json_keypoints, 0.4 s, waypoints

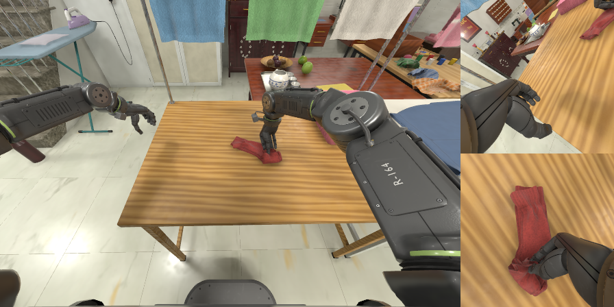R 590 -149 808, -67 -16 -73, 71 17 -68, 0, tips 13 32 105, 18 44 106, 1 42 106, -11 38 102, -23 39 92. L 636 321 892, 0 0 -100, -87 50 0, 46, tips 12 -10 105, 18 -69 105, 3 -69 105, -11 -69 102, -23 -71 92. Base. Head 0 48. Camera 133 1 1305, 67 0 -75, 0 -100 0
{"right": {"points": [669.8, -130.0, 896.0, 582.8, -150.5, 815.3, 597.1, -147.2, 801.6], "thumb": [12.9, 32.3, 104.9], "index": [18.1, 44.4, 106.2], "middle": [1.2, 42.0, 105.7], "ring": [-10.7, 38.3, 101.8], "little": [-23.3, 39.4, 92.2]}, "left": {"points": [635.6, 321.2, 1012.4, 607.4, 337.4, 892.2, 664.9, 304.5, 892.5], "thumb": [12.4, -10.1, 104.7], "index": [17.5, -68.8, 105.2], "middle": [3.1, -69.0, 105.2], "ring": [-10.9, -68.9, 101.7], "little": [-23.0, -70.6, 91.5]}, "base": [0.0, 0.0, 0.000], "head": [0.001, 0.839]}

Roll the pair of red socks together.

{"right": {"points": [671.2, -129.7, 902.0, 586.7, -149.6, 818.6, 601.7, -146.0, 805.1], "thumb": [14.9, 48.3, 96.9], "index": [17.1, 38.4, 102.7], "middle": [3.2, 43.0, 104.2], "ring": [-11.7, 47.8, 103.3], "little": [-25.3, 48.9, 93.1]}, "left": {"points": [636.4, 320.2, 1012.6, 607.3, 336.4, 892.7, 664.9, 304.0, 892.5], "thumb": [12.4, -9.5, 104.9], "index": [17.7, -68.9, 105.3], "middle": [3.1, -69.1, 105.2], "ring": [-11.0, -68.9, 101.6], "little": [-22.9, -70.7, 91.5]}, "base": [-0.1, 0.3, 0.000]}
